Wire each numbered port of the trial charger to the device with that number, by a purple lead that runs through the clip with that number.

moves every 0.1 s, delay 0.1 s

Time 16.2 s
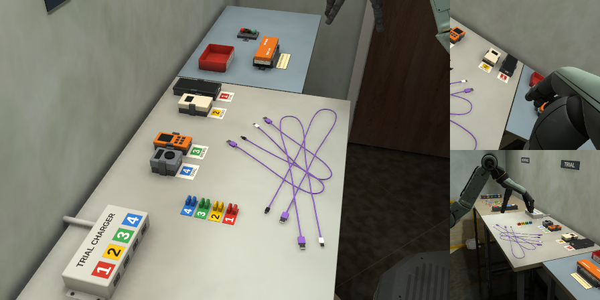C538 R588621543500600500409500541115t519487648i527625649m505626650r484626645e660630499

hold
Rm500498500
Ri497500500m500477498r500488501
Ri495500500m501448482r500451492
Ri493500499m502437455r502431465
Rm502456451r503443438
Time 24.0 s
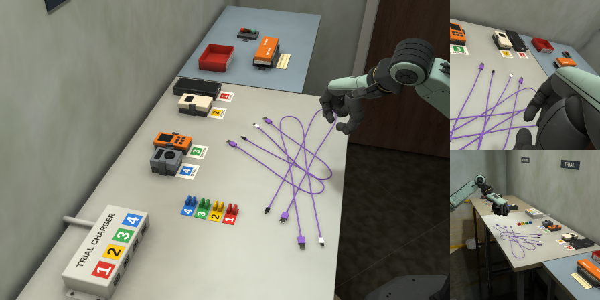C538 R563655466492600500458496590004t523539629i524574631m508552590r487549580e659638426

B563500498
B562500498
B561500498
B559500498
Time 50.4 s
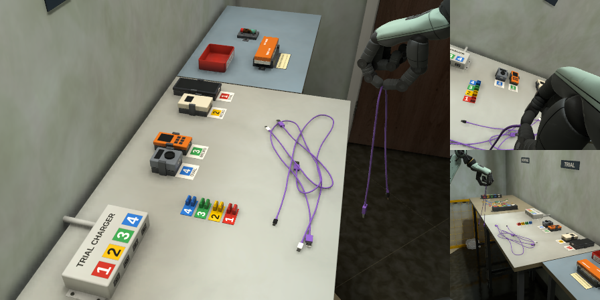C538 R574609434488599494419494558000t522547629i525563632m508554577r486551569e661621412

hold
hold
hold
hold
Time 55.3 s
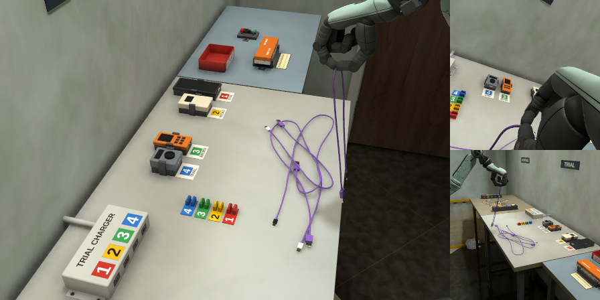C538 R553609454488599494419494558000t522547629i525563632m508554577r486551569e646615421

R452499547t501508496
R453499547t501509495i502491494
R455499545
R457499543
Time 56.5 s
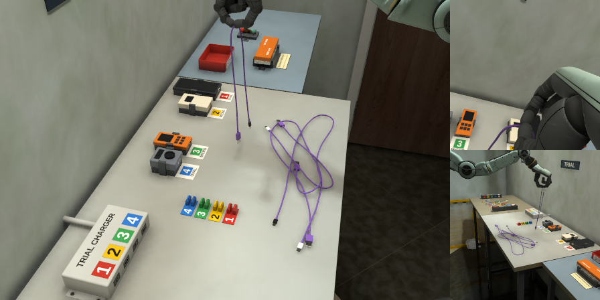C538 R505608504488599493419494558000t523547629i526563631m508555576r486552567e610579451

R496502503
R501506498t501507497i501493496
R505509495t500504498i500495497
R509513492m500499501r500500501
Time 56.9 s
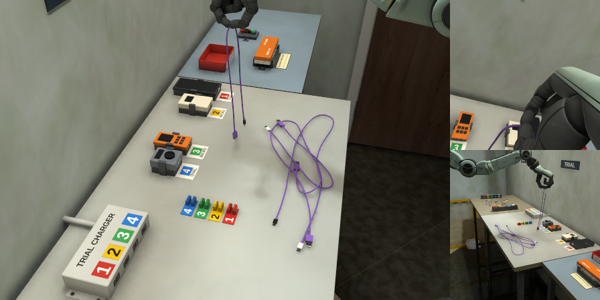C538 R503610505487599494419493558000t523547629i526563631m508555576r486552567e609576452

R512517489
R514521487m500499502r500499502
R516525485
R519530482
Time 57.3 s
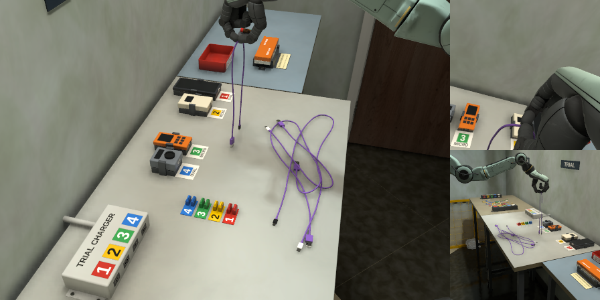C538 R509618500487599494419493558000t522547629i525563631m508553577r486551569e614585448

R522534480
R525537478
R527540477
R527541476
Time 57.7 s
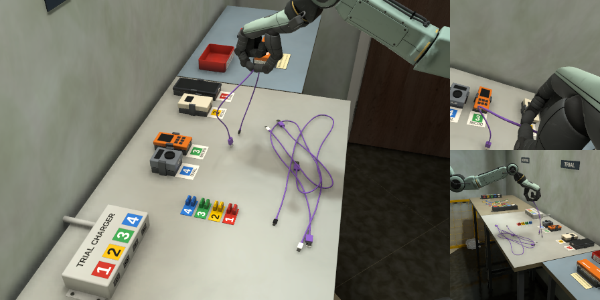C538 R519634490487599495419493558000t522547629i525563631m508553578r486551569e625598440

R526541476
R527541476
R527542476
R527542476
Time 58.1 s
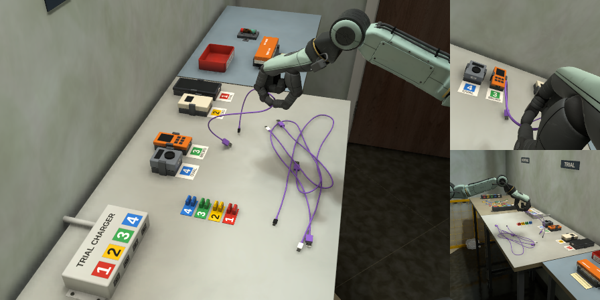C538 R531652480487599495419493558000t522547629i525563631m508553578r486551569e639610431

R527541476
R527541476
R526540476
R524537478
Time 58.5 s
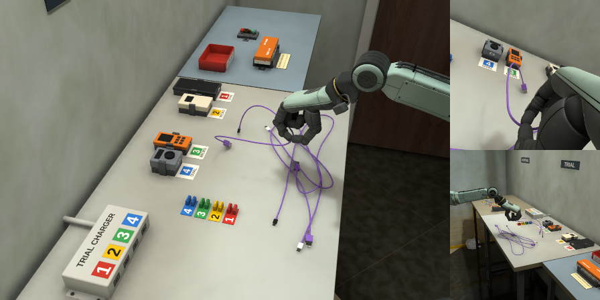C538 R543670469487599494419493558000t522547629i525563631m508553578r486551569e653618422

R522533481
R518526485
R513519489
R508512493
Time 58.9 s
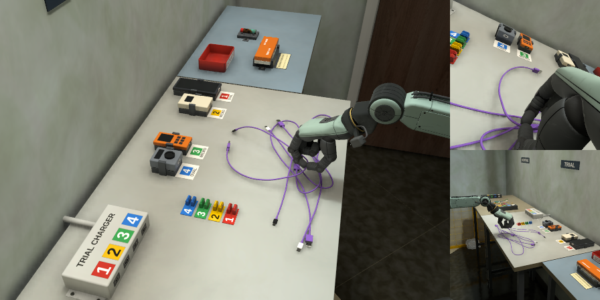C538 R551683461487599494419493558000t522547629i525563631m508553578r486551569e664621416

R504507496
hold
hold
R500500500
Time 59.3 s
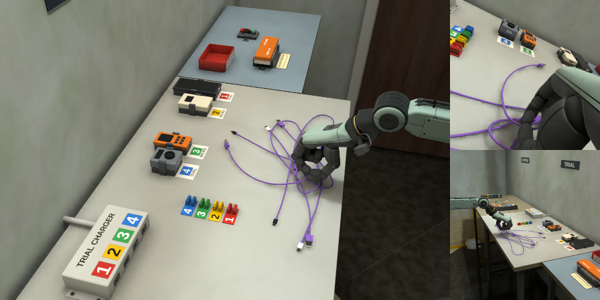C538 R553686460487599494419493558000t522547629i525563631m508553578r486551569e666622415

hold
hold
hold
Rt501503498i501497498m500500501r500500501
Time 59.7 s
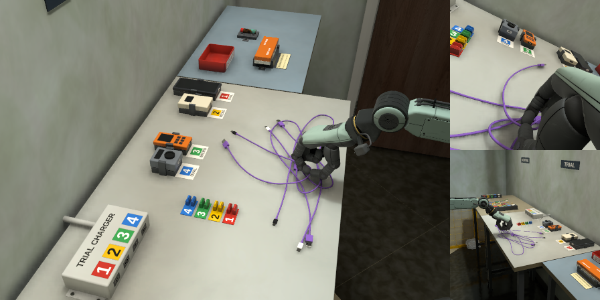C538 R553686460487599494419493558000t522547629i525563631m508553578r486551569e666622415

Rt500496499i500505499m500500502r501499504
Rt500488500i498514499m500499509r501498508
Rt500485502i498517500m500500507r500498508
Rm500500508r500499506
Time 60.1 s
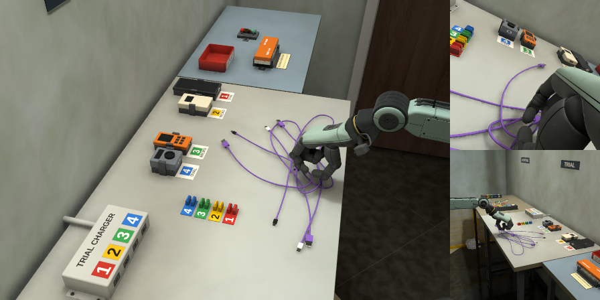C538 R553686460487599494419493558004t522539629i524573630m508552584r487549575e666622415

Rt500495500
hold
hold
hold
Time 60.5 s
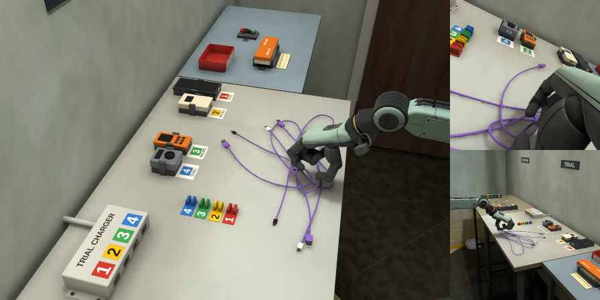C538 R553686460487599494419493558016t522532629i523581631m508553589r487548579e666622415

hold
hold
hold
hold
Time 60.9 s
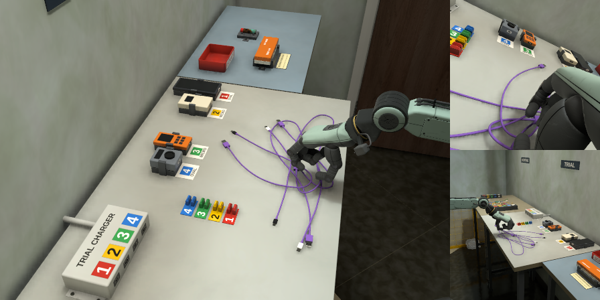C538 R553686460487599494419493558016t522532629i523581631m508553589r487548579e666622415

hold
hold
R509498498500503500500t500503500i500497500
R519496496500506500500t500505500i500495500
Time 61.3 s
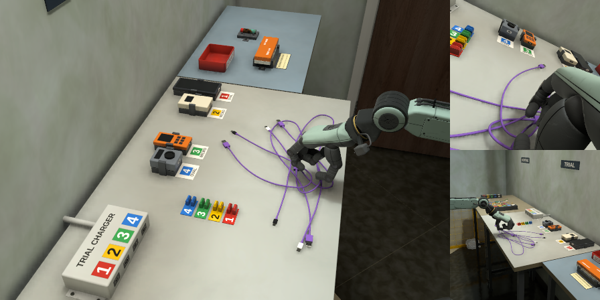C538 R553686460487599494419493559016t522532629i523581631m508553589r487548579e666622415

R527495494500509500500i500495500
R530496493500510500500i501496500
R521504495500507500500
R509511498500503499500t500501500
